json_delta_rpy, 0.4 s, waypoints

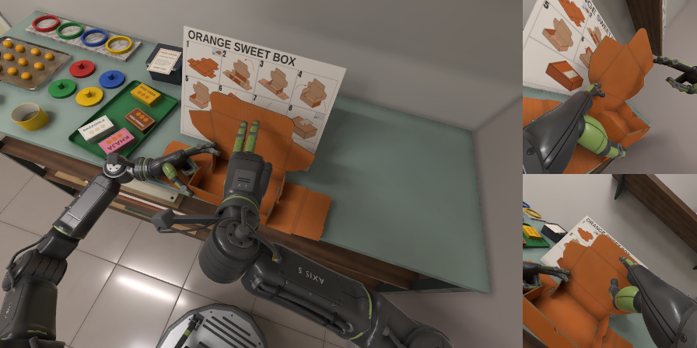R 501 148 1053, 40 16 -90, 84 32 43, 59, tips 24 76 101, 27 146 94, 4 153 102, -9 38 59, -21 38 54. L 494 278 912, -6 -99 -12, -98 9 -20, 96, tips 15 0 125, 28 -143 96, 19 -129 118, -10 -37 59, -21 -38 54. Base. Camera 299 24 1510, 43 18 -89, 49 -87 6

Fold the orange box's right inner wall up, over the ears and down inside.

{"right": {"position": {"x": 33.5, "y": 3.5, "z": 2.0}, "rotation": {"roll": -0.6, "pitch": 2.0, "yaw": 0.0}, "grip": 0.60, "thumb": {"thumb_x": -0.3, "thumb_y": -0.5, "thumb_z": 0.1}, "index": {"index_x": 0.0, "index_y": -1.8, "index_z": 1.8}, "middle": {"middle_x": 0.0, "middle_y": -0.6, "middle_z": 0.4}, "ring": {"ring_x": -0.1, "ring_y": 0.0, "ring_z": -0.4}, "little": {"little_x": 0.3, "little_y": 0.0, "little_z": 0.1}}, "left": {"position": {"x": 0.7, "y": -0.1, "z": -9.5}, "rotation": {"roll": -0.1, "pitch": 3.1, "yaw": 0.0}, "thumb": {"thumb_x": -0.1, "thumb_y": -1.1, "thumb_z": 0.1}, "index": {"index_x": -1.3, "index_y": 0.3, "index_z": 0.4}, "middle": {"middle_x": -12.8, "middle_y": 1.8, "middle_z": 2.1}, "ring": {"ring_x": -0.2, "ring_y": 0.1, "ring_z": -0.4}, "little": {"little_x": 0.5, "little_y": -0.1, "little_z": 0.2}}}
